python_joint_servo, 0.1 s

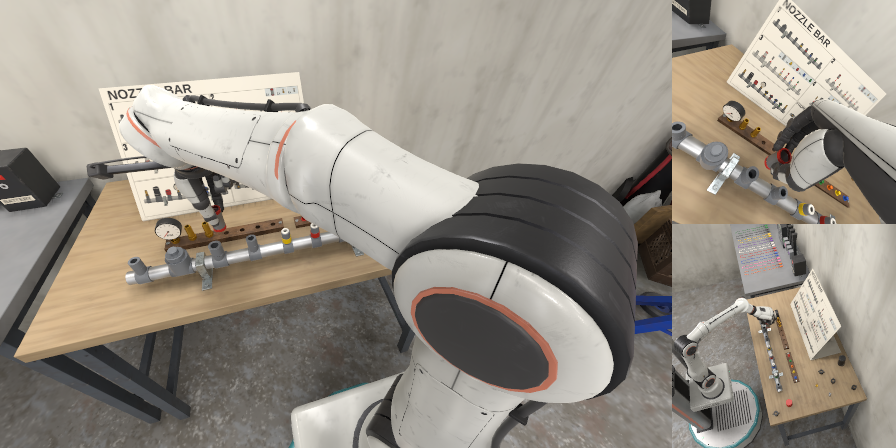R joints -35 -2 102 -42 59 29, 554 274 177, 1 -1 -100, 100 2 1, 21, tips 21 42 176, 34 83 177, 9 86 178, -15 61 80, -31 59 72. Torso joints 347. Base. Camera 20 134 597, 69 -20 -70, -28 -96 0
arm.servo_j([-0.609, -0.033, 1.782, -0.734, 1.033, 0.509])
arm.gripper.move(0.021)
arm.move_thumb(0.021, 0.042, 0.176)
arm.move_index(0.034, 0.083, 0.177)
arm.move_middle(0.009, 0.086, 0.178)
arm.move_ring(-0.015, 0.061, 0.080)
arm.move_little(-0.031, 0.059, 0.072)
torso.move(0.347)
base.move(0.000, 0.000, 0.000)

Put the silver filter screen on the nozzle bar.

arm.servo_j([-0.716, 0.026, 1.708, -0.798, 1.110, 0.602])
arm.gripper.move(0.006)
arm.move_thumb(0.021, 0.051, 0.174)
arm.move_index(0.033, 0.080, 0.176)
arm.move_middle(0.009, 0.080, 0.176)
